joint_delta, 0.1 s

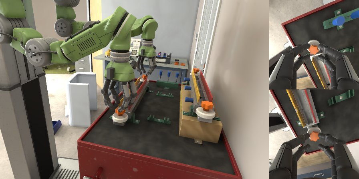R joints 13 -12 67 62 109 160 122, 483 -289 1056, -1 1 -100, 90 -44 -1, 22, tips 19 -19 146, 18 19 147, -18 19 147, -18 -19 147. L joints -8 -3 81 28 130 131 -70, 549 144 1054, 1 4 -100, 88 -48 -1, 22, tips 19 19 147, 18 -19 147, -18 -19 146, -18 19 146. Torso joints 848. Base. Camera 583 -791 1315, -9 92 -37, 99 12 5

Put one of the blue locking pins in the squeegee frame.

R544446612429532464443513t500493501i500506500m500506500r500494500 L469506512498439490520507t499503500i500497500m500496500r500504500 B500500500
